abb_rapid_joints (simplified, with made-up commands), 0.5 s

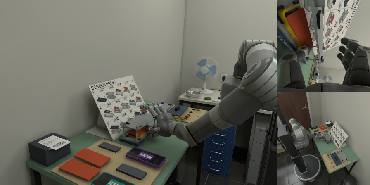R joints -97 93 -34 125 111 -48 39, 501 87 97, 91 -41 -7, 6 -4 100, 92, tips 0 -53 176, 30 62 178, 0 63 178, -30 62 178. Torso joints 877. Base. Camera 89 968 481, 46 -85 -24, -88 -48 2
MoveAbsJ [-97.0,92.9,-33.9,125.5,110.7,-48.1,39.3], v10, fine, tool0;
g_MoveTo 92.1;
Set_thumb [0.0,-52.8,176.4];
Set_index [30.3,61.7,178.0];
Set_middle [0.0,62.6,178.4];
Set_ring [-30.3,62.1,178.2];
Set_torso [877.2];
Set_base [0.0,0.0,0.0];

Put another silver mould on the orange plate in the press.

MoveAbsJ [-96.9,93.2,-33.1,124.4,111.6,-48.4,38.4], v20, fine, tool0;
g_MoveTo 137.1;
Set_thumb [0.0,-98.3,166.4];
Set_index [30.3,62.1,177.9];
Set_middle [0.0,61.9,177.8];
Set_ring [-30.3,62.8,177.5];
Set_torso [875.9];
